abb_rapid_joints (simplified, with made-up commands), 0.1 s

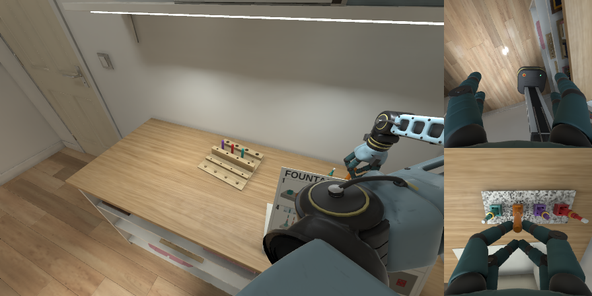R joints 64 133 -100 82 -66 65 -81, 44 -708 142, 0 0 -100, -92 -38 0, 9, tips 18 -13 131, 19 12 131, -19 7 131, -19 -5 131. L joints 116 42 -101 86 -71 98 -47, 509 213 340, 0 0 -100, 0 -100 0, 112, tips 19 66 131, 19 -66 131, -19 -66 131, -19 66 131. Torso joints 726. Base. Head -46 41. Camera 110 -62 634, 52 -54 -66, -72 -70 0
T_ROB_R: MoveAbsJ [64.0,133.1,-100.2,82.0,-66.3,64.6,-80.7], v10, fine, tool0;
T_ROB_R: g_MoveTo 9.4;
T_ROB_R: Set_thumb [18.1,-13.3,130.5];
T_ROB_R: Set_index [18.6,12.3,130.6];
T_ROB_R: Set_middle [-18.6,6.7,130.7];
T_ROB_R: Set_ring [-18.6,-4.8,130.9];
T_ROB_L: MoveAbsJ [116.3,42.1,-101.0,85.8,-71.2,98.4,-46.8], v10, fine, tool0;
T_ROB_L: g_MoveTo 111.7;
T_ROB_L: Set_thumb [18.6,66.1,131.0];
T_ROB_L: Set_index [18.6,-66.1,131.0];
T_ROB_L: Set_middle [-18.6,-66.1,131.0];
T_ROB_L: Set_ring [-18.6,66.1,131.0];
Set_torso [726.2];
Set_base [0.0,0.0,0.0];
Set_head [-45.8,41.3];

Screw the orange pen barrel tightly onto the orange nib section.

T_ROB_R: MoveAbsJ [58.1,131.4,-99.0,82.3,-61.8,61.7,-46.1], v300, fine, tool0;
T_ROB_R: g_MoveTo 0.0;
T_ROB_R: Set_thumb [18.2,-7.9,128.4];
T_ROB_R: Set_index [18.6,2.3,126.5];
T_ROB_R: Set_middle [-18.6,-4.8,126.0];
T_ROB_R: Set_ring [-18.6,7.1,125.2];
Set_head [-45.7,41.3];
